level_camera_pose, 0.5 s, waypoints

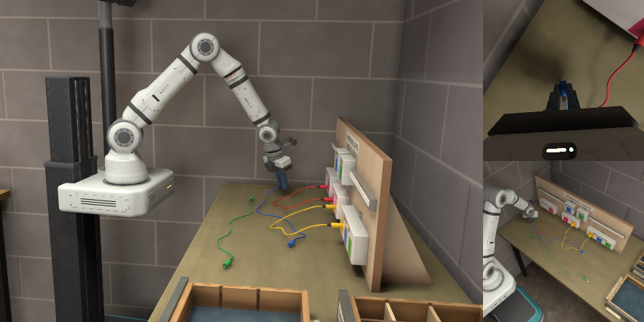R 170 429 1606, 29 94 19, 56 0 -83, 12. Base. Camera 476, 0 21 98, 100 -2 0
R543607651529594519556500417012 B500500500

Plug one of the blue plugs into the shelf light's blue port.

R556580617535593507519500402000
